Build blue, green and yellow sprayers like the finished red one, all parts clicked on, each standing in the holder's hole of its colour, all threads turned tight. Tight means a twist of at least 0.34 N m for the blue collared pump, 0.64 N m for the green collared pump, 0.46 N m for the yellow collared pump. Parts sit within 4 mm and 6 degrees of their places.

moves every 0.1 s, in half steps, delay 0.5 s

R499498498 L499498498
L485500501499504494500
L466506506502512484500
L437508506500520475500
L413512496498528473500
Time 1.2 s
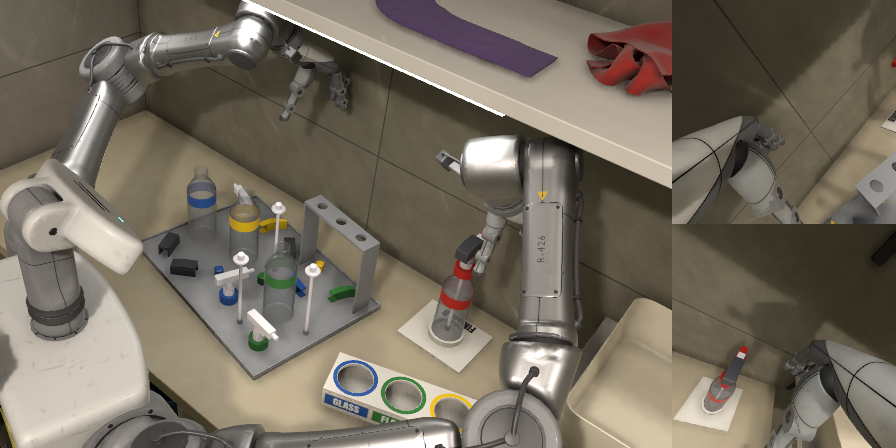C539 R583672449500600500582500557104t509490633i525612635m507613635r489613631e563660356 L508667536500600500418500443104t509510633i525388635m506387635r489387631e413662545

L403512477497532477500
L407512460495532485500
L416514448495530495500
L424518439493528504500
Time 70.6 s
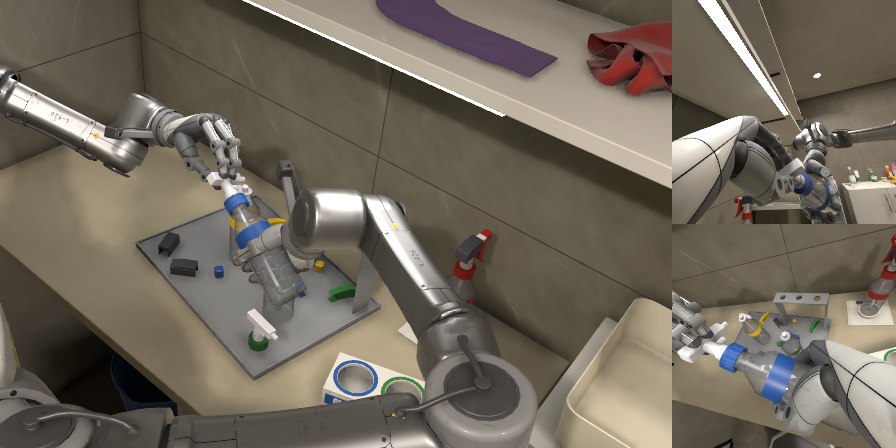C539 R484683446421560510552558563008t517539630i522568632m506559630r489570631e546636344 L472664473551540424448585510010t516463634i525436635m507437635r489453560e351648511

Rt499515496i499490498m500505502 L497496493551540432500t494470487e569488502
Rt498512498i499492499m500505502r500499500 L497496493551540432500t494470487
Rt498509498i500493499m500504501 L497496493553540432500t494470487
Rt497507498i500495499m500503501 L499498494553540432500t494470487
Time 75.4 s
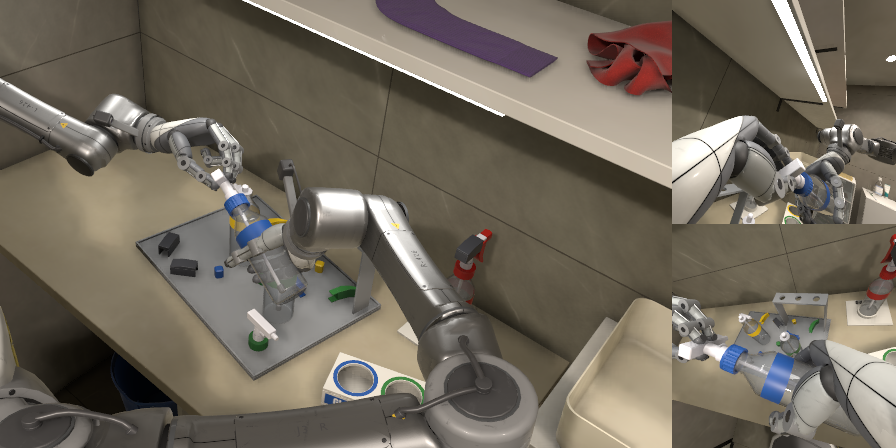C539 R484682445420560511552558562035t514525634i525576635m506576635r489577632e546636344 L472664472554535423420549465010t516463634i524436635m507437635r489453560e339644507

Rt504538481i498479491m500491496r500491497 L501500494553538432500t493471487i498519492
Rt503534485i498480493m500495499 L499500494553540430500t493471487e582532519
Rt502531487m500499501r500495499 L497498493551540430500t493471487
Rt502531487i498483495m500501501 L500496492551540430500t493471488i497518493
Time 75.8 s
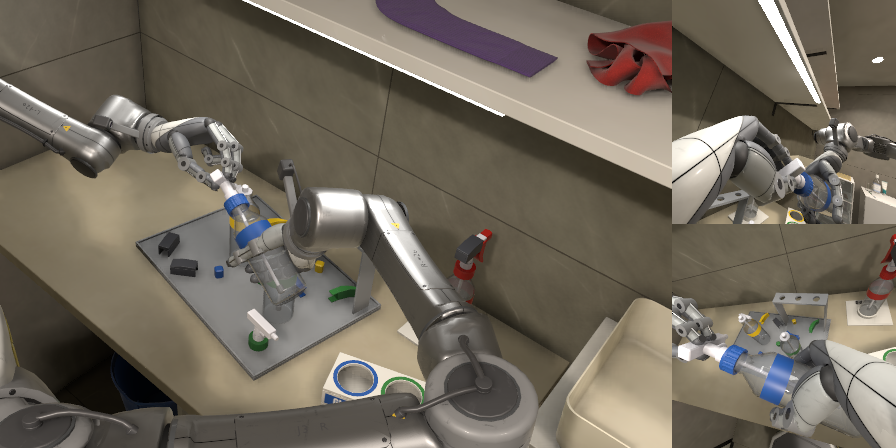C539 R484683445420560511552558562025t515530634i525572635m506571635r489571632e546636344 L472664472555536424425562475010t516463634i524436635m507437635r489453560e341645508

Rt501528488i499485496m500503501r500498500 L499496494551540432500t493470487i497517493
Rt500522493i499489498m500505502r500499500 L499496494553540432500t493470487
Rt499514496i499493499m500506502r500500501 L499498494553540432500t493470487e581494504
Rt498510498i499495500m500505502r500500501 L499498494553540430500t494470487
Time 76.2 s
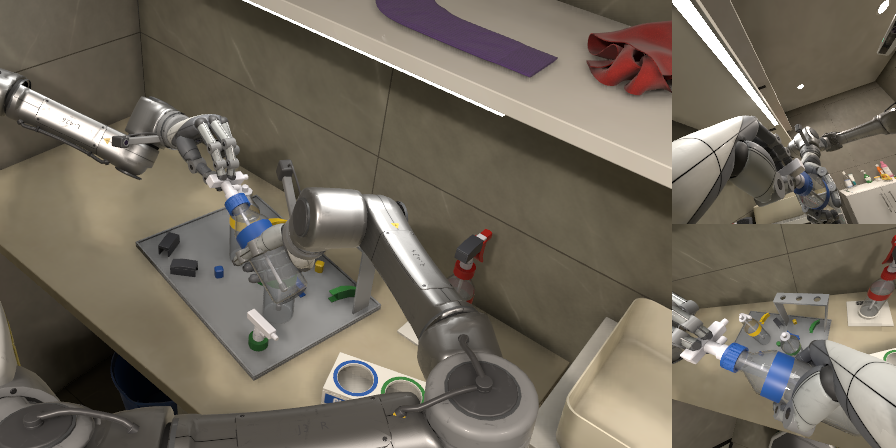C539 R484683445421560510552558563009t517537630i524565632m506559630r489566630e546636344 L472664472552538424463591520010t516463634i526436635m507437635r489453560e355652511

Rt498507499i500497500m500505502 L499496494553540432500t494470487
Rt498506499i500497500 L499496494553540432500t494470487
Rt498507499 L497496493553540432500t494470488
Rt498510498i500496499 L497496493553538430500t494470488e529466500
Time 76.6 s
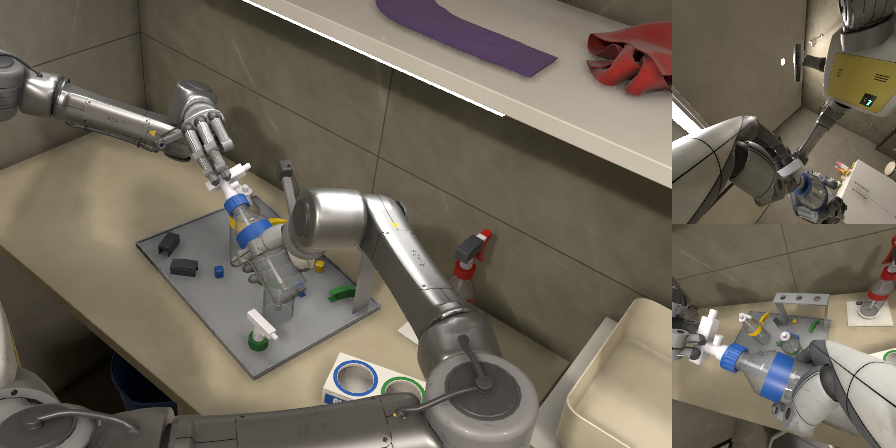C539 R484683445421560510552558563013t516535631i525567633m506562631r489567630e546636344 L472664472551541424520580557010t516463634i527437635m507437635r489453560e370655513

Rt499515496i500493498m500499499r500498499 L497496493553538430500t494470488
Rt499516495m500498499 L497498495553538432500t494470488
Rt499517495i499492498 L497498495552538434500t494470488
Rt499509498i499496499r500499500 L499498496549534439500t494470487
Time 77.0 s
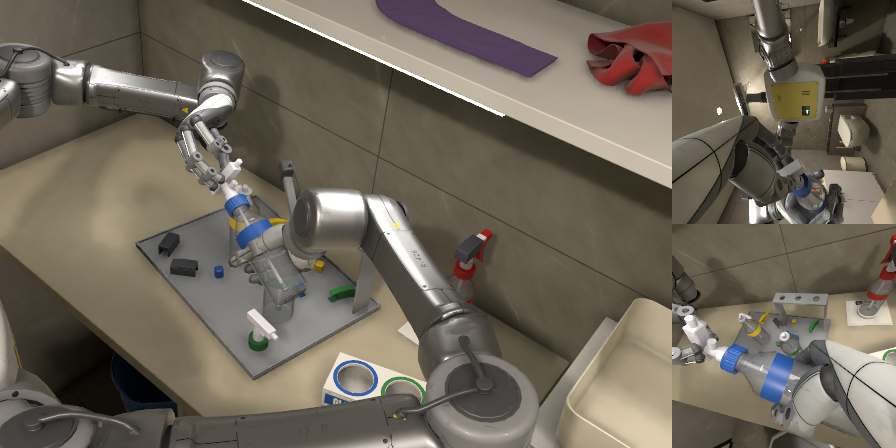C539 R485683445421560510552558563021t516532633i524569634m506568634r489568631e546636344 L472664472552543426568532566010t516463634i527437635m508437635r489453560e382652513

Rt499500500i500499500m500501500r500500501 L499498496537526455500t494470487
Rt500498500i500501500r500501500 L499498496523516472500t494470488
Rt500499500m500503500r500501500 L499498496511508488500t494470488
Ri500501500m500503501r500502500 Lt494470487
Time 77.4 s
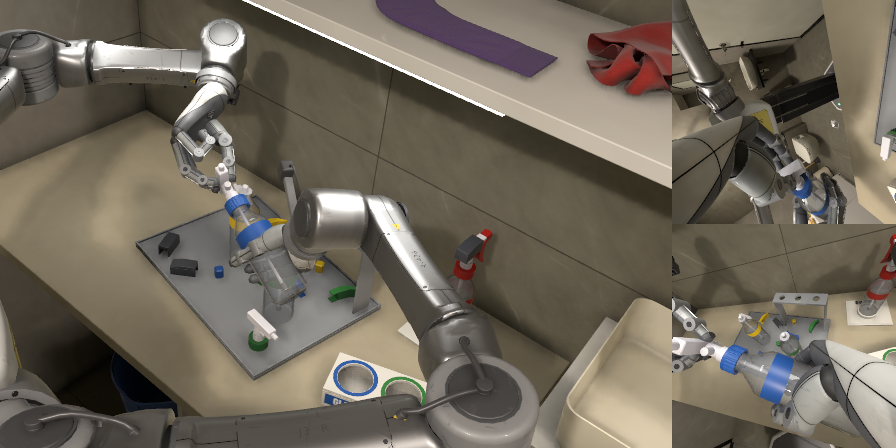C539 R484683445420560511552558563019t516533633i525568634m506567633r489567630e546636344 L472664471554543428584470545010t516463634i527437635m508437635r489453560e384646513

Rt500499500i500501500r500502500 Lt494470487
Rt499497500i500504500m500504500r500505500 Lt494470487
Rt498491501i501510501m500510501r500511500 Lt494470488
Rt498486501i501516501m500514501r500517500 Lt494470488
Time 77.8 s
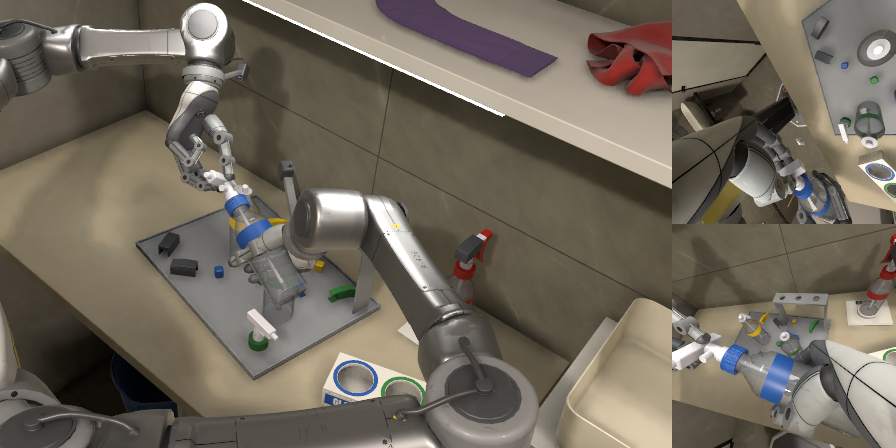C539 R484683445420560511552558563022t515530633i524569634m506567633r489567631e546636343 L472664471555543429573433516010t516463634i527437635m508437635r489453560e381642514

Rt498486501i500519500m500515501r500516500 Lt495470488
Ri500517499r500510500 Lt495470487
Ri500511499 L499498498497496505500t495469487
R500496498i500499500m500502500 L499498498485488519500t495469487
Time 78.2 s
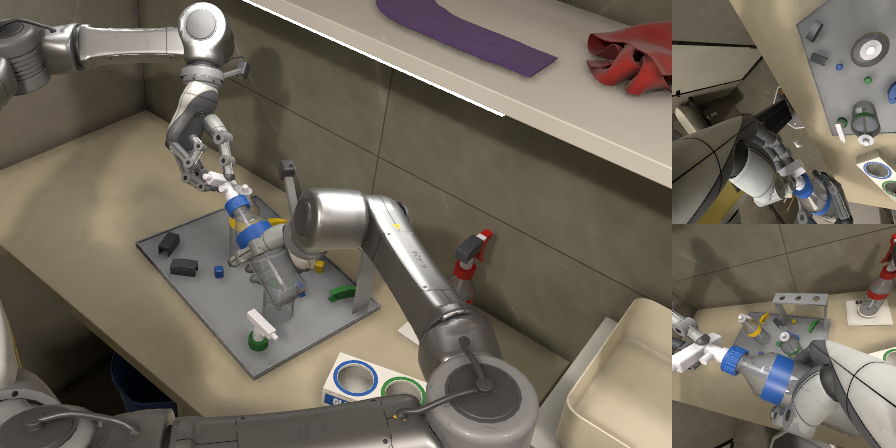C539 R485683446420559511552558562026t515529633i524572634m506571634r489570631e546636344 L472664471555543429572432514010t516463634i527437635m508436635r489453560e380642514

Ri500494501 L500498498471480538500t495469487e525510500
Ri500493501 L500496498458470556500t495469487
L501498496452466567500t495469487
L500498498447464570500t495469487
